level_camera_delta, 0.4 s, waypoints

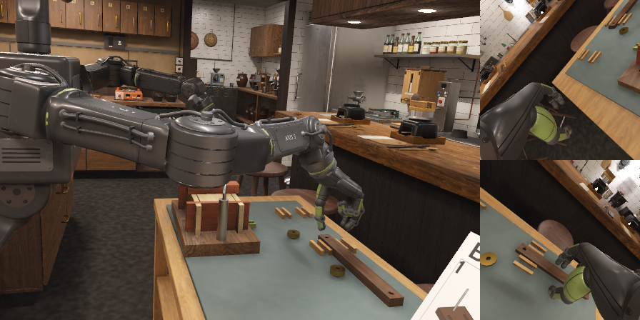R 226 315 831, -1 100 1, 95 0 31, 44, tips 15 17 124, 24 76 126, 6 76 125, -10 40 66, -21 39 59. L -42 274 1313, 0 100 0, -100 0 6, 45, tips 15 -17 124, 24 -77 125, 6 -77 125, -10 -40 66, -21 -39 59. Base. Camera 422, 2 22 98, 100 -7 0

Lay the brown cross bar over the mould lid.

R547539495499505499500t500500500i500501500m500500500r500500500l500500500 L500503501500500500501t500501500i500500500m500499500r500500499l500500499 B501500500
